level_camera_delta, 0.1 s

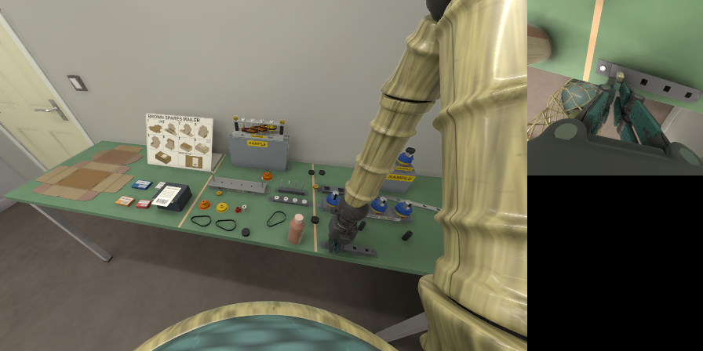R 275 654 347, 1 100 0, 98 -1 -19, 8. Base. Camera 1576, 0 65 76, 100 0 0

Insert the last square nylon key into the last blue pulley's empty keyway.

R500484501500500500498 B500500500
